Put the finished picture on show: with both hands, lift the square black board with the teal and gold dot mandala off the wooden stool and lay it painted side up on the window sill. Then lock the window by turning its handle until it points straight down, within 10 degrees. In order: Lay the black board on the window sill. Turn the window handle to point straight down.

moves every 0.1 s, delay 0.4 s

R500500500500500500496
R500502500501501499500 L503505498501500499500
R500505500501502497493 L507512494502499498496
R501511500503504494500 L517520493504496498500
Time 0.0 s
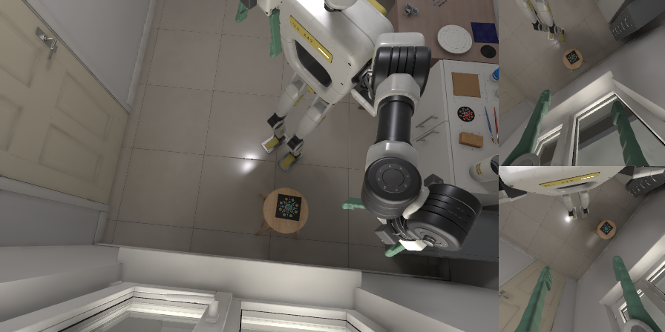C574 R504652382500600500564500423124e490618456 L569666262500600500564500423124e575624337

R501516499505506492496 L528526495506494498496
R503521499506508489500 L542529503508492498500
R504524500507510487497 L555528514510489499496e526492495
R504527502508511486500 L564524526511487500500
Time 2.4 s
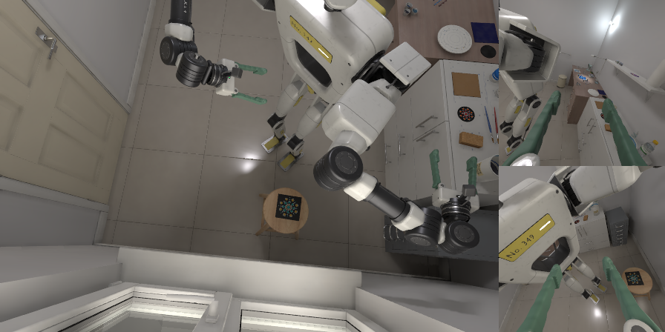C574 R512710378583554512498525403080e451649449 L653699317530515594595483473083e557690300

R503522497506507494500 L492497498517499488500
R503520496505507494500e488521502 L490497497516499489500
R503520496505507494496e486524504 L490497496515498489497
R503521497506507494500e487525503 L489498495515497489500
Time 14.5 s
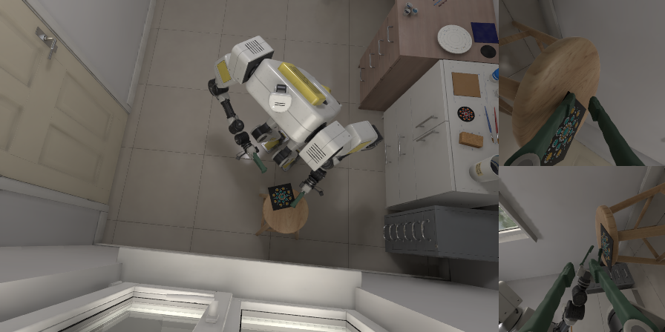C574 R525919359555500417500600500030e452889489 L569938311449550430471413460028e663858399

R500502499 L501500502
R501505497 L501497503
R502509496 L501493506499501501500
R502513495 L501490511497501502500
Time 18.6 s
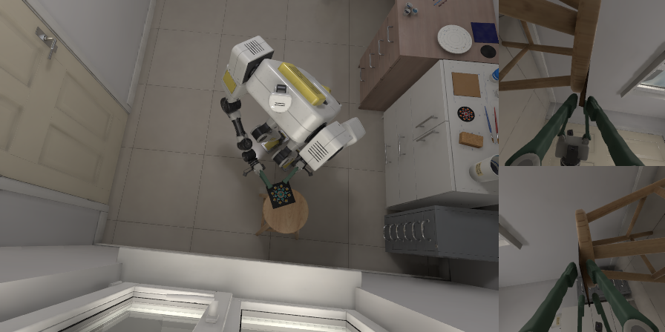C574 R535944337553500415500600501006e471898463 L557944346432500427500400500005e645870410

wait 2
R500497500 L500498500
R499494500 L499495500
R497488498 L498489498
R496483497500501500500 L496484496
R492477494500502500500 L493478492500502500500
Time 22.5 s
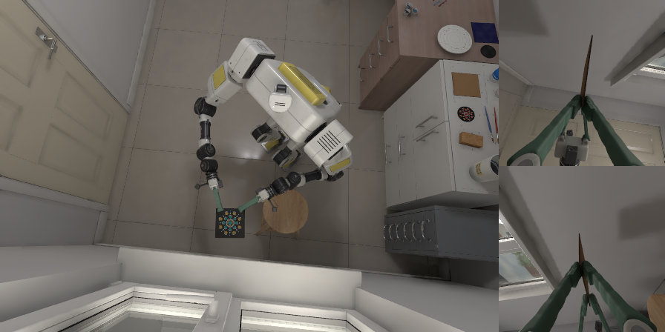C574 R460864290526500403500600500002e434870441 L484865291413500451500400499001e619898349

R482443492500503500500 L483443490500503500500
R485447494500503500500 L486447492500503500500
R488452496e487471490 L489451495
R490456497500501500500 L491456496
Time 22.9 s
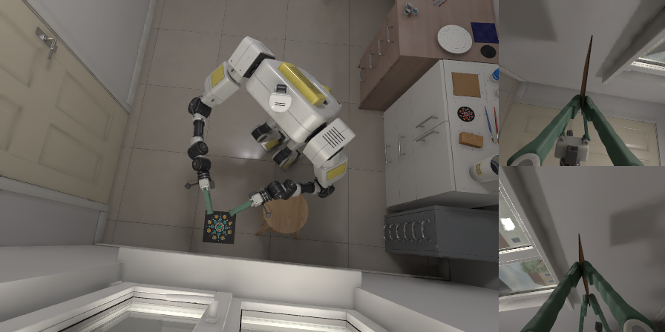C574 R450841285521500402500600500002e428859435 L474841285411500455500400499001e604894324

R492460498 L492460498500501500500
R493463499 L494463498
R494464499 L495464498
R495464497 L496464497500501499500
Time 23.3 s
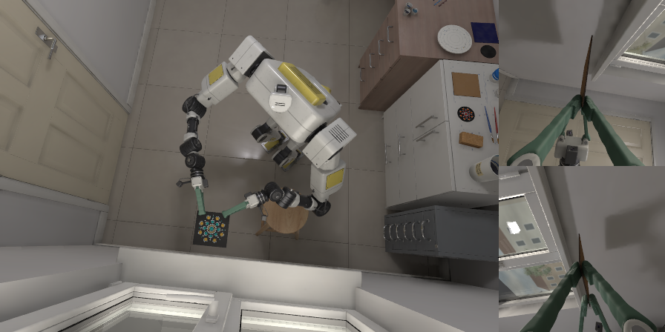C574 R445818282518500402500600500002e423847430 L468818282409500457500400499001e593879297

R496464496 L497464495
R497466492500501500500 L498467491
R499472484 L500472483
R501481474 L503481473
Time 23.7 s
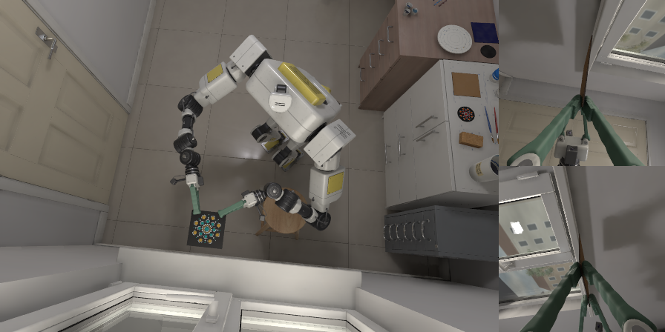C574 R443804281518500402500600500002e421837426 L466804281409500458501400500001e586856279

R504491465 L506491464
R506499460 L508498460
R507502458 L509501458
R507502460 L509502459
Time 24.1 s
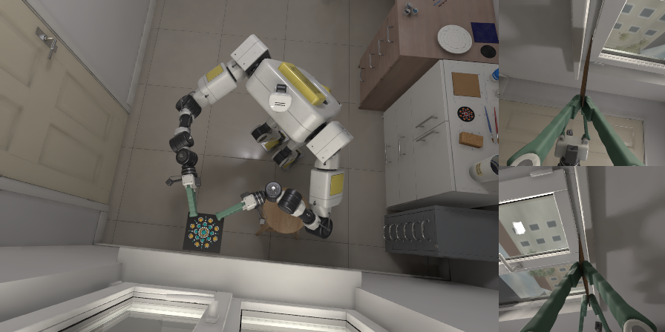C574 R443792275517500401500600500002e423827418 L466792274409501459500400499001e585840271

R506502463 L508502462
R505502469 L507502468
R503502478e516484484 L505502477
R501502486e509487491 L503501485
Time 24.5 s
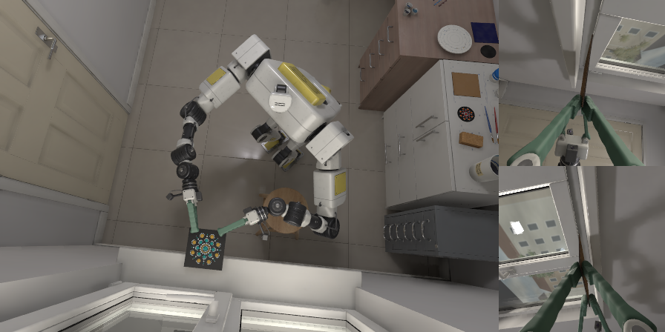C574 R446792258517500402500600500002e432820405 L469792257408501460499400499001e595842271

Re504494496
L501501498
hold
hold
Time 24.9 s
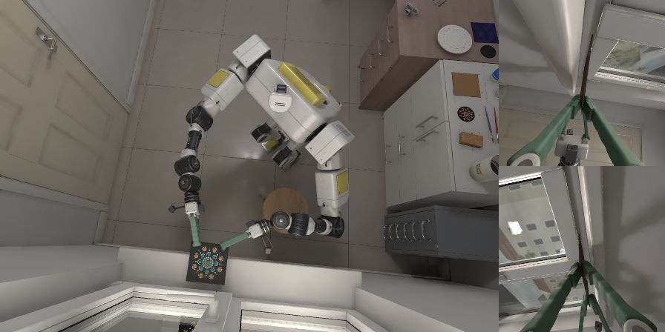C574 R448792247517500401500600500002e440813397 L472792247409500459500400499001e599843272

R498504499 L500503498
R498507498 L500506497
R498511496 L500511495
R498514495e501500498 L500513494
R498513495 L500513494
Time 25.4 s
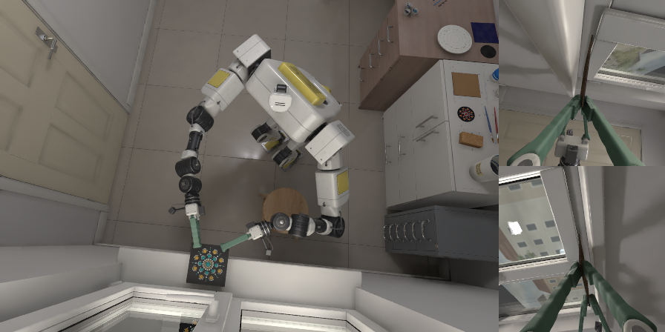C574 R448792247517500401500600500002e440813397 L472792246409500459500400499001e599843272

R498511497 L500510496
R499508498 L501507497
R499505499500500500524 L501504498500499500524
R498503500 L500503499
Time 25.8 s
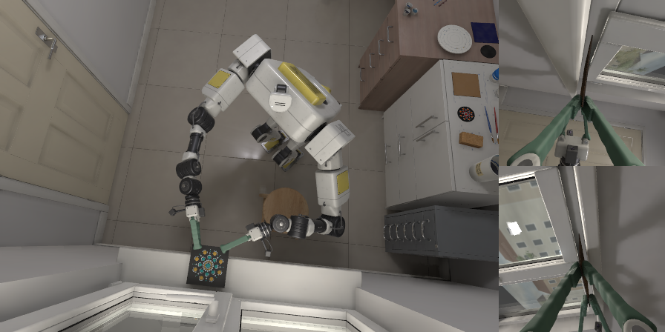C574 R448796245517500401500600500002e441813396 L471796244409501459500400499001e601846273

L500502500
hold
hold
hold
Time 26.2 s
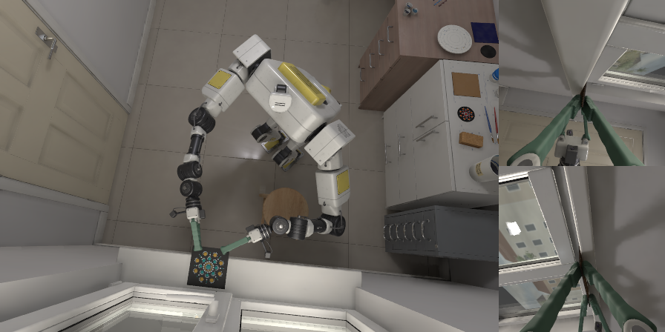C574 R448798244517500401500600500003e442813395 L472799243409500459500400500001e601847274

hold
hold
hold
hold
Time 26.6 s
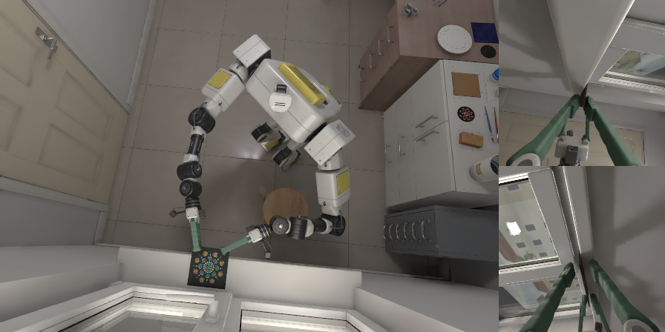C574 R447799244517500401500600500030e442814395 L472799243409501458500400499022e602847274

R501500504 L501500505
R501500509 L503500510
R501500517 L505499518
R501500523 L507499525
R500500530 L507494529499499501500
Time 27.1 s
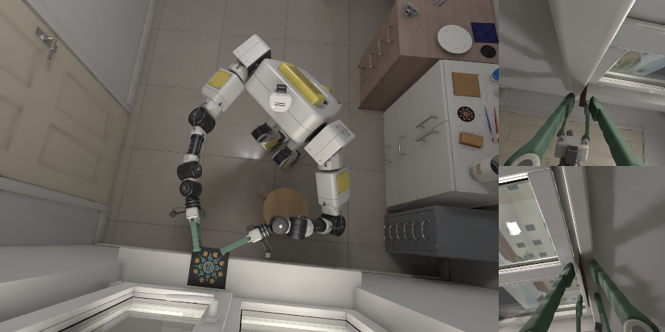C574 R447799244517500401500600500030e441814396 L472799244409500458500400499030e602847274

R499500533 L505487528499497501503
R497501531 L499477519498495502500
R496501526 L494466507497493504505
R496500519 L490457494497491505500
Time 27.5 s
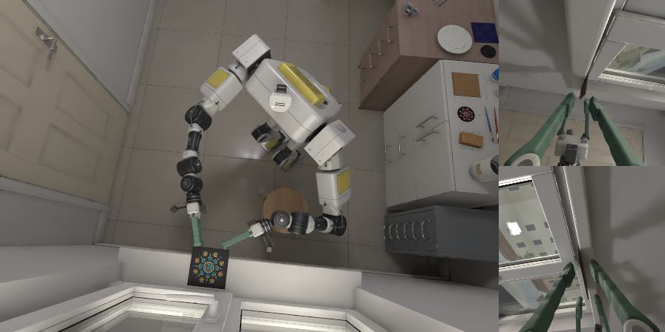C574 R448799252516500401500600500030e433820404 L474799252409500458500400500030e603847274

R497500512 L487449485497490505500
R498500506 L486444481497489504500
L486444480497488503503
L487443481498488503500
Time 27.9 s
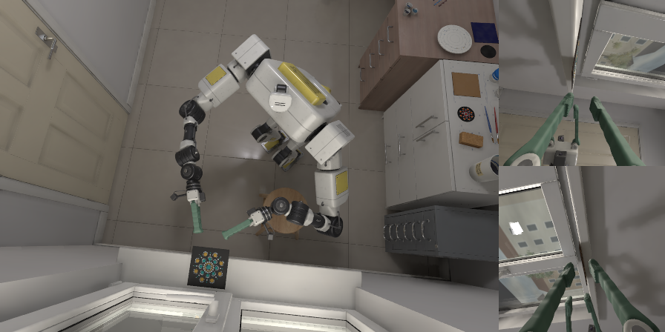C574 R446799265516500401500600500030e426825413 L473785258414493449505400504035e591842271

L487443483500488502500
L488442485501488501500
L489442486501488500504
L490442486502489499500
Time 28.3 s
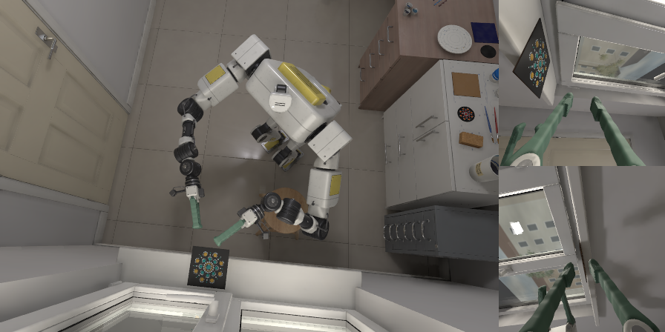C574 R446799267517500401500600500030e425826415 L467764250423488437509401509038e571830270

L490442486502489499500
L490442487503489499500
L491442486503489498503
L492442487503490498500
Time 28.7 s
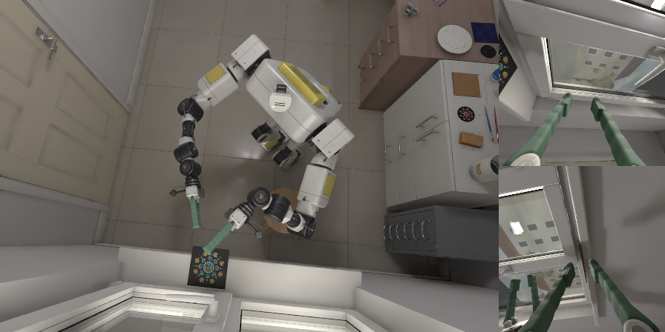C574 R446799267517500401500600500030e425826415 L462739244435488425508401509042e553809273

L493444487503490498500e486438528
L494449489503491498500e485445532
R500500500 L494457490503492498500e488451535
L496468492502494499500e491462530
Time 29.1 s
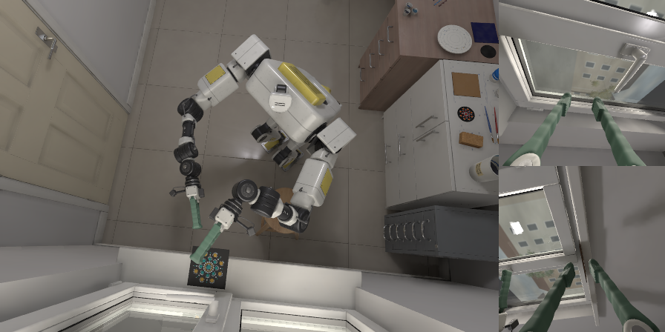C574 R446799267517500401500600500030e425826415 L458714238447493415504400505045e544780281

L498478495501496500500e494477522
L499490496e498489510
L499497498e500497502
hold
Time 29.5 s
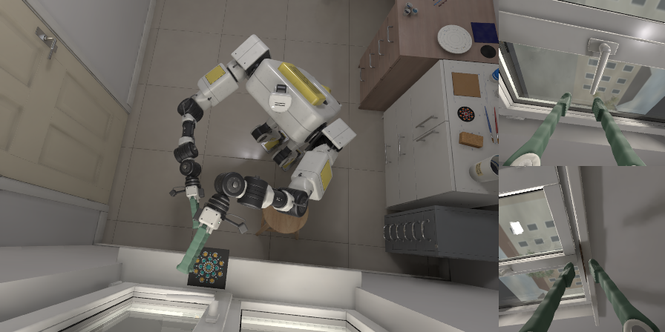C574 R446799267517500401500600500030e425826414 L455694234458500409500400500045e539759295

hold
L499500495499500500497
L498500489500500500496
L498500481500500500500
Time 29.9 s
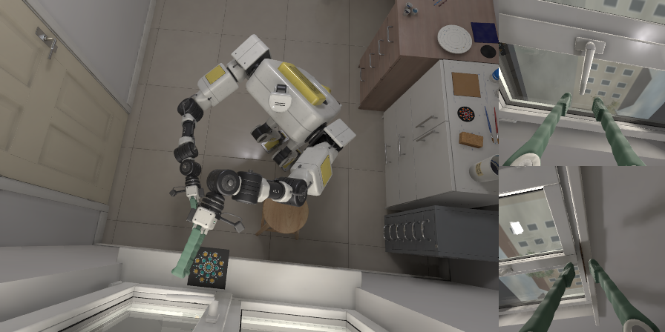C574 R446799267517500401500600500030e425826415 L455689233461500408500400500045e538756298

L497500476
L497499473
L497499474
L497499480
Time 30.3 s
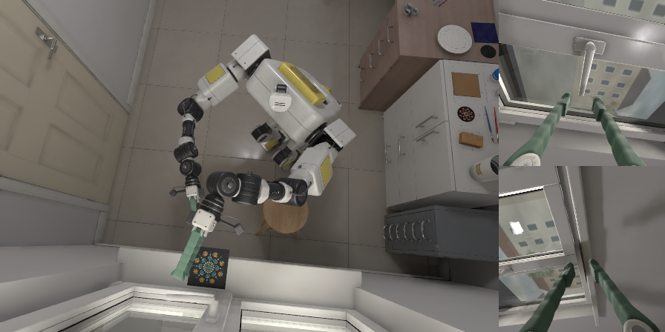C574 R446799267517500401500600500030e425826415 L454689228461500408500400500041e538755299

L498499487
L499500494
hold
hold
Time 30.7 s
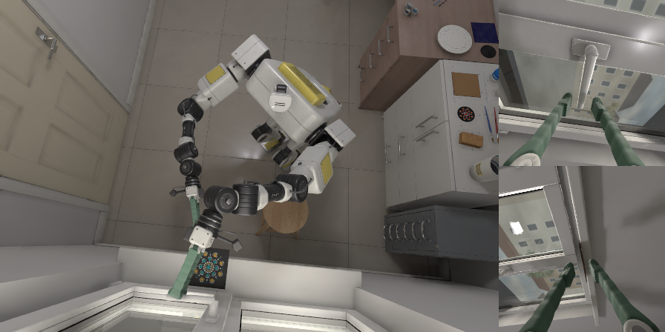C574 R446799267517500401500600500030e425826415 L453689218461500408500400500041e537750303

L500500500500500500460
hold
hold
hold
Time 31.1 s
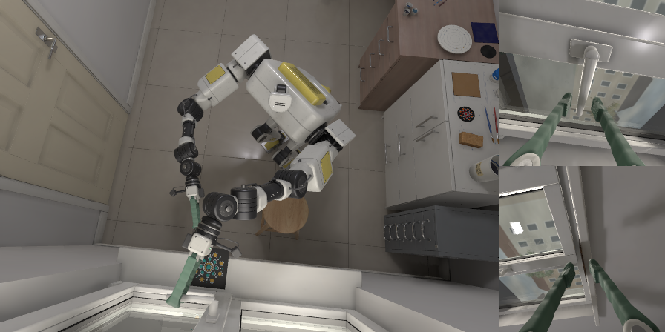C574 R446799267517500401500600500030e425826414 L453689216461500408500400500041e537750304

hold
hold
hold
hold
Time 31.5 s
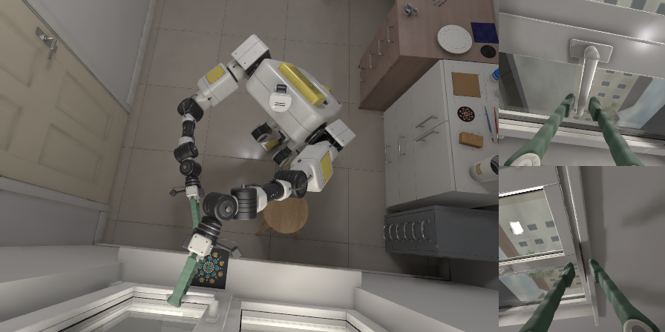C574 R446799267517500401500600500030e425826415 L453689216461500408500400500017e537750304

hold
hold
L501497501
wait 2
L500498499
L500500497499500498500
L500503494499500495500
L501507492499500491500
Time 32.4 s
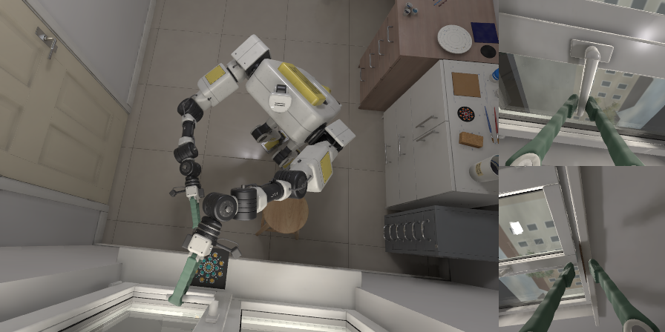C574 R446799267517500401500600500030e425826415 L453689216461500408500400500015e537750304

L501513490499500487500e499501502
L502520490499499483500e498506498
L504526489499498480500e499506495
L506531489500498477500
